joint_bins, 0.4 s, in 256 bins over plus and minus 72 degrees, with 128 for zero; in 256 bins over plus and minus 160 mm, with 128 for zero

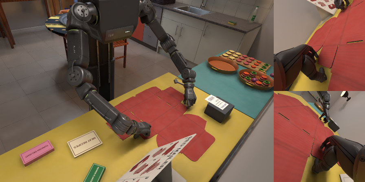R joints 36 27 -40 53 93 -63 -86, 544 -168 2, 4 18 -98, 19 96 19, 23, tips 13 15 90, 14 64 91, 5 37 63, -8 34 56, -18 33 50. L joints 24 36 -41 77 65 -33 -30, 554 191 1, 14 -12 -98, -76 62 -19, 23, tips 13 -15 90, 13 -64 91, 5 -37 63, -8 -34 56, -18 -33 50. Torso joints 806. Base. Camera 915 -619 718, -56 57 -61, 66 74 8

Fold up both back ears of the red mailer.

127 129 127 133 126 129 133 75 128 127 128 128 128 128 128 128 128 128 128 128 128 128 128 128 128 128 131 123 126 134 75 129 128 129 128 128 128 128 128 128 128 128 128 128 128 128 128 128 128 128
